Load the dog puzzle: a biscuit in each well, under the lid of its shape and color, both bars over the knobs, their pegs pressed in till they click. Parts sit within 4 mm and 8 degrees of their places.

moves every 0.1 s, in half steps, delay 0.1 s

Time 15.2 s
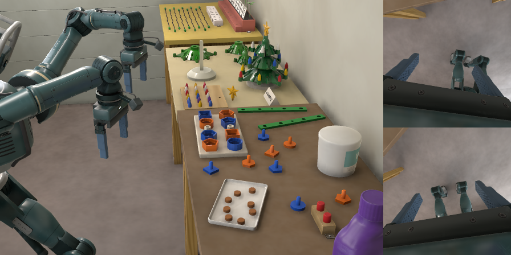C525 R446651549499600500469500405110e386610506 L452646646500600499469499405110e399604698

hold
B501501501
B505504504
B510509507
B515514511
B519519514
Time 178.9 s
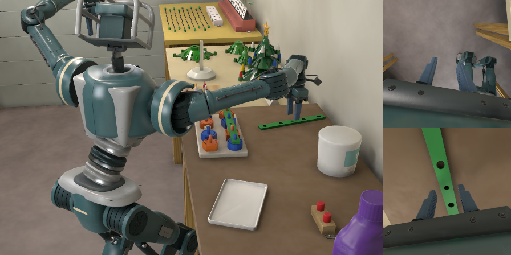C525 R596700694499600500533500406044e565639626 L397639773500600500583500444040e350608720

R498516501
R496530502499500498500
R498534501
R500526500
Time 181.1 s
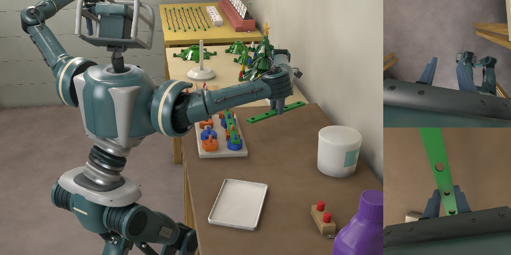C525 R577691688500600499560499420028e565634614 L397639773500600500583499444040e350608720

R412470472499460503500
R412474475499462503500
R412476475498462501500e495486482
R411478473500462500500
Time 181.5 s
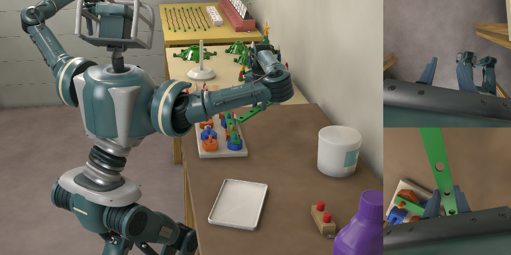C525 R559685682500600499580500440028e565633607 L397639773500600500583500444040e350608720

R411480473500462500500
R411484473499462503500
R409486474499462503500
R408492472500462500500e496484505
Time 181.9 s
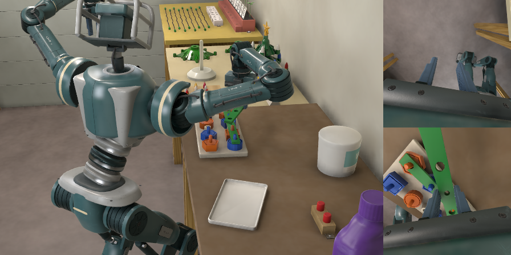C525 R541681676500600499593499464028e564630604 L397639773500600500583500444040e350608720

R408496472500460500500e495480512
R411506473498462501500e496482518
R417518476499466503500e497486524
R435530480499474503500
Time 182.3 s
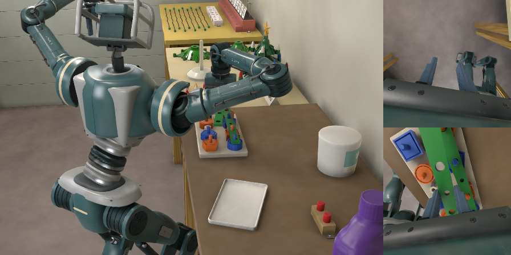C525 R522680670501600499600499491028e563627607 L397639773500600500583500444040e350608720

R459536488501482502500
R481532494
R493516499500498500500
hold
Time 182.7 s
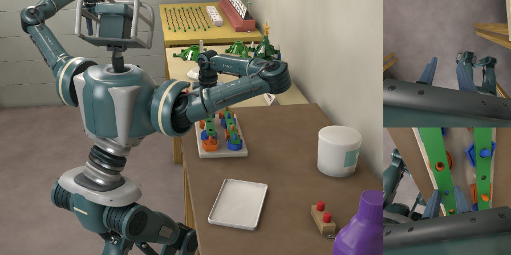C525 R513687667500600499600500505028e563627611 L397639773500600500583500444040e350608720

hold
hold
R502512499
R504522498500498500500
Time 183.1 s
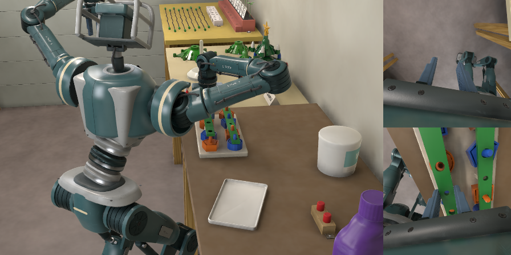C525 R513688667500600499600500505028e563627611 L397639773500600500583500444040e350608720

R501528497
R500526500
R500524500
R500522500500500500510
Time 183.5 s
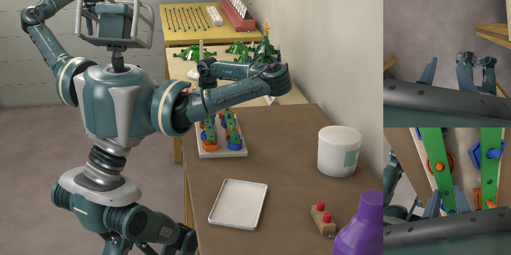C525 R513693667500600499600500506028e564629612 L397639773500600500583499444040e350608720

hold
R500504500
hold
hold
R500500500
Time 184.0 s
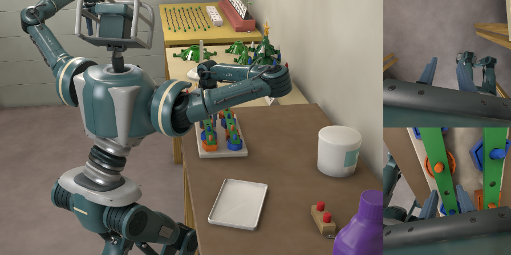C525 R513695667500600499600500506038e564631613 L397639773500600500583500444040e350608720

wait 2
R509480500500502500500
R524462503500506500497e496488475
R551456516500516500500e496492471
R578462531500524500500e498500474
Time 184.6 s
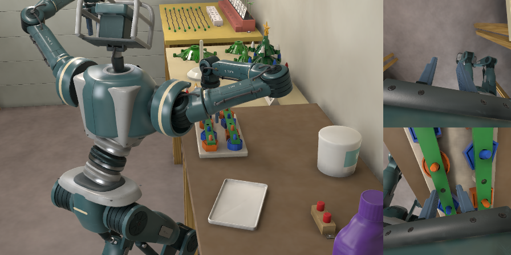C525 R516690667500600499600500503035e564630610 L397639773500600500583500444040e350608720

R592468541500528500500
R597472546500528500500
R600474542499528498500
R601476537499530498500
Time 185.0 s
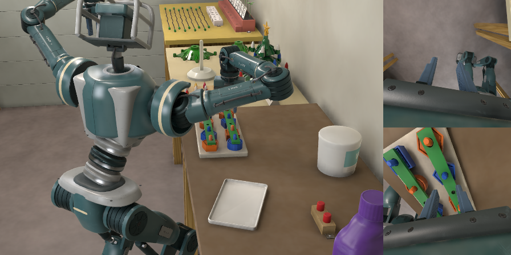C525 R535684676499600499599500483035e564630606 L397639773500600500583499444040e350608720

R603476520499530498500e499498494
R605476501499530498500e499500485
R599476472501530497500e498508462
R590478448502530499500e499518446
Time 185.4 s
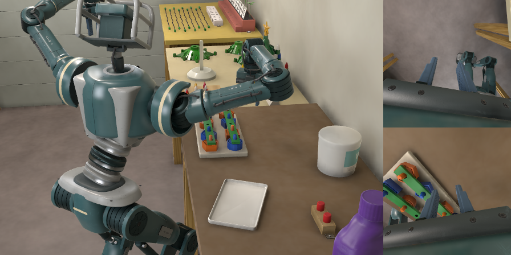C525 R556679679500600499593500462035e564631605 L397639773500600500583499444040e350608720

R573480425502528499500e495526430
R561482411499528498500
R550486403499530498500
R545488401500530500500
